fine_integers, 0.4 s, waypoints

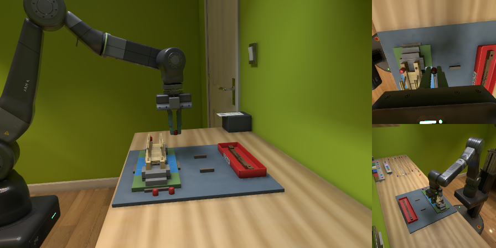R 579 89 948, 1 0 -100, 100 0 1, 13. Base. Camera 529 -765 1148, 10 97 -21, 99 -11 -4
57910,8859,94772,22229,22153,90,1320,0,0,0

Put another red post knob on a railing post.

53151,8908,94536,22248,22175,50,0,-5,-1,-2
